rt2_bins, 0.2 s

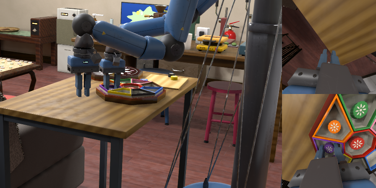R 415 240 33, 0 0 -100, -48 -88 0, 33. L 280 540 100, 0 0 -100, -47 -88 0, 16. Base. Camera -706 1531 480, 58 -77 -26, -79 -61 5

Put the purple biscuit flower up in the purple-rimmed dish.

0 128 128 129 128 128 128 149 128 128 128 128 128 128 211 128 128 128
